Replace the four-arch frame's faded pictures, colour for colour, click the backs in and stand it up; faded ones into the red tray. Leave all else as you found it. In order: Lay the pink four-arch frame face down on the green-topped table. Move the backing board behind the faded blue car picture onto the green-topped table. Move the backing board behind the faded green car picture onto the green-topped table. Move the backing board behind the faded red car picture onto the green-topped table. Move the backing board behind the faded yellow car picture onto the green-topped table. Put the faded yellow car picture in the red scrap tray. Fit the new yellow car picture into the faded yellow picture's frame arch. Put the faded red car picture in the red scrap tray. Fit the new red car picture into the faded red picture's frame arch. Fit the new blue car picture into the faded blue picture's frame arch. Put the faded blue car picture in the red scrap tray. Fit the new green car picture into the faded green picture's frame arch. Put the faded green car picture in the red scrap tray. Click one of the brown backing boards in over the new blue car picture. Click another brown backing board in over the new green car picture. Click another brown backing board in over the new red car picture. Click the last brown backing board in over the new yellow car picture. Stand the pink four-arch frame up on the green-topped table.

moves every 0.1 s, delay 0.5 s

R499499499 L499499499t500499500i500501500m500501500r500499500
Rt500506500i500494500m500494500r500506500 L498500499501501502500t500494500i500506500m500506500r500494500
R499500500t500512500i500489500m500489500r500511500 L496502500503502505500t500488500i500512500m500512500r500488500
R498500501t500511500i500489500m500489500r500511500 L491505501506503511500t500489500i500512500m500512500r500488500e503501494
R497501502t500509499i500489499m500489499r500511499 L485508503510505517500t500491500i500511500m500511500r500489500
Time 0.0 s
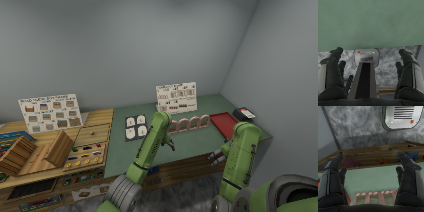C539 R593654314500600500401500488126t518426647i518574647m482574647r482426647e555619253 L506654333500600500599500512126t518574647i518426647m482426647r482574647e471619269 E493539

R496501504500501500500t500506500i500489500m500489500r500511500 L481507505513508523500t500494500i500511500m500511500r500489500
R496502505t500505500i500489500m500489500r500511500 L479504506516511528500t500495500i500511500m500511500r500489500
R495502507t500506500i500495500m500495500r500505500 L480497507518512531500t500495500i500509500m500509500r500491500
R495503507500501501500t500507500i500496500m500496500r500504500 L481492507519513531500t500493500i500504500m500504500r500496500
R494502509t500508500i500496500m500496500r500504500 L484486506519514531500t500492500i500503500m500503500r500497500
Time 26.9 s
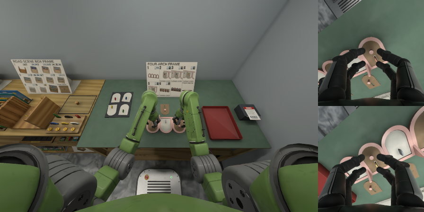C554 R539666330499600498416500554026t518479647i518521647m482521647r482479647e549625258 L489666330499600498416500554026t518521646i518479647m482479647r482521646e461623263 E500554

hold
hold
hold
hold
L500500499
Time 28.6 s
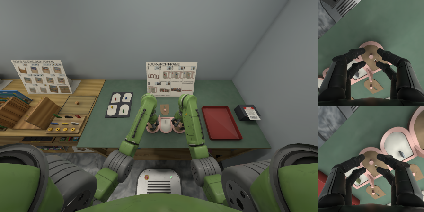C554 R538669328498600497419500558026t518479647i518521647m482521647r482479647e549626256 L488669329498600497418500558026t518521646i518479647m482479647r482521646e461624261 E500554

R500508499t500505500i500495500m500494500r500506500 L500509499t500496500i500505500m500505500r500496500
Rt500505500i500495500m500494500r500506500 Lt500496500i500505500m500505500r500496500
Rt500505500i500495500m500494500r500506500 Lt500496500i500505500m500505500r500496500
Rt500505500i500495500m500499500r500501500 Lt500496500i500505500m500505500r500496500
Rt500505500i500495500m500499499r500500499 Lt500496500i500505500m500505500r500501500
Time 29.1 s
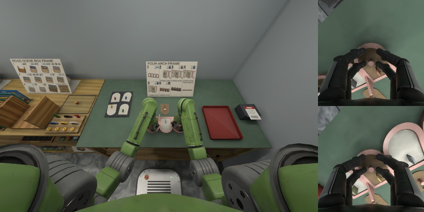C554 R538679329498600496419500558020t518482647i518518647m482518647r482482647e549631256 L488679329497600497419500559020t518518646i518482647m482482647r482519646e461628261 E500554

Rt500505500i500495500 Lt500496501i500505500m500501500r500501500
Rt500505500i500494500 Lt500496501i500506500
Rt500502500i500497500m500498499r500502499 Lt500496500i500505500
R500501499t500504498i500493497m500491497r500509497 L499501499t500498499i500502499m500502499r500499499
Rt500510494i500485491m500482492r500518492 L500502499t500493496i500510495m500512495r500489496
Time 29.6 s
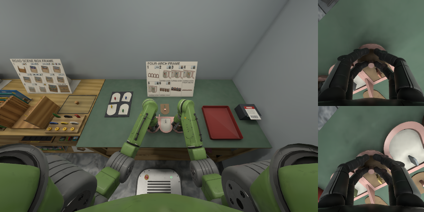C554 R538681329498600497419500558006t518490647i518512647m482514648r482486648e549632255 L488681329498600497419500559008t518512646i518489647m482487647r482515647e460629261 E500554

R500502499502500499500i500484491m500481492r500519492 L499503499501500499500t500487493i500519489m500521490r500480491
R499502499504500497500t500503498i500495497m500492497r500507497 L499503499503500497500t500483491i500524485m500527486r500474488
R499502498506500496500t500500499i500498499m500495499r500505499 L499503498506500496500
R499502498507500495500t500506497i500490495m500486494r500513494 L499503497508500495500i500523487
R499503498507500495500t500513493i500480489m500476488r500523488 L499504498507500495500
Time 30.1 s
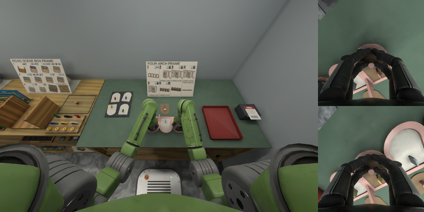C554 R538681329498600497419500558000t518494647i518507647m482513647r482487647e549632255 L488681329498600497419500559000t518508647i518494647m482487647r482516646e460629261 E500554

R499503498506500495500t500516493i500477488m500473486r500527486 L499505498506500495500
R500504499504500497500r500525487
R500504500t500515493
R500501500498500501500 L500503500498499501500
R500498501496500502500 L501499500495499502500
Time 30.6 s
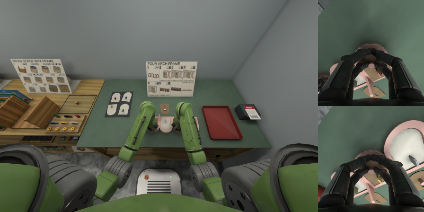C554 R538681329503600505419500558000t518495645i518506645m482512647r482488646e549633252 L488681330504600506419500559000t518506645i518496645m482490646r482513645e458631257 E500554

R501494501495500503500 L501495500494500503500
R501491501495500504500t500515492 L501492500495500503500
R500491499496500504500 L500491499496500503500
R499493498497500502500 L500493499497500502500
R500495499498500501500 L500495499
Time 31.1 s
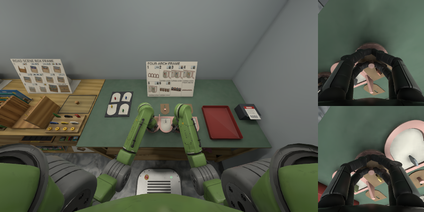C554 R538681329505600508419500558000t518496645i518506645m482511646r482489646e549634250 L488681330505600508419500558000t518506645i518496645m482490646r482513645e457632254 E500554

R500498500 L500498499500500501500
hold
Rt500512493i500482490m500478489r500521490 Lt500488494i500519490m500521490r500480491
Rt500505497i500491496m500488495r500511496 Lt500495497i500509495m500511495r500490496
Rt500499500i500500499m500496499r500504499 Lt500501499i500501499m500504499r500498499
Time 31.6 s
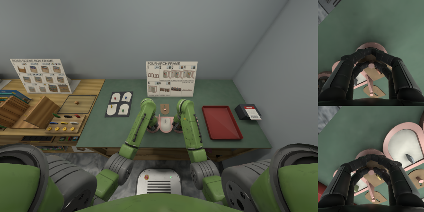C554 R538677329500600500419500558000t518495645i518506645m482511646r482489646e549631254 L488678329501600500419501558000t518506645i518496645m482490646r482513645e459629259 E500554

R500498499t500499500 L499499499t500496498i500507496m500510496r500492497
R500494501501500501500i500500499m500495498 L500494500499500500500i500507497m500509497
R500490505 L500488504t500494498i500509496m500511496r500489496
R501490520501500501500t500503498i500495498m500491496r500508497 L500487518499500500500t500493497i500510496m500512495r500488496
R501494536501500501500t500508496i500488495m500484493r500515494 L500491534t500492497i500512495m500513494r500487495
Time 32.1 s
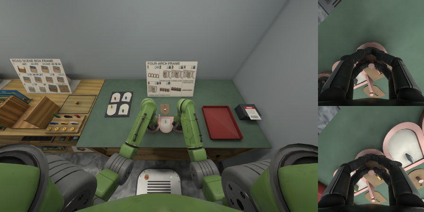C554 R538677329500600500419500558000t518494645i518506645m482512646r482489646e549631254 L488677329500600500419500558000t518507645i518495645m482490646r482513646e460629259 E500554

R501498552t500510495i500485493m500481491r500518492 L501495551499501500500t500491496i500513493m500514493r500485494
R501500560t500503499i500495498m500490496r500509496 L501499560t500490496i500514493m500516493r500484494
R501500563501501500500t500499500i500500501m500495498r500504498 L501500563t500493497i500511495m500512495r500487496
R501502558i500501500 L500503559t500500499i500501499m500503499r500496499
R500513539 L500513540t500496498i500507497m500509497r500491497
